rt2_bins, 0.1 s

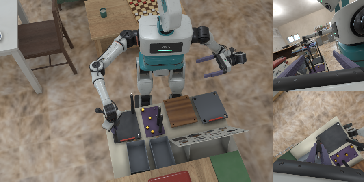R 589 -343 189, 0 0 -100, -83 56 0, 18. L 264 216 334, 20 -98 -7, -96 -18 -19, 128. Base. Camera 1310 -186 1819, -52 -1 -85, 4 100 -3

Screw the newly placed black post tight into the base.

0 128 128 128 128 128 117 255 128 128 128 128 128 128 0 128 128 128
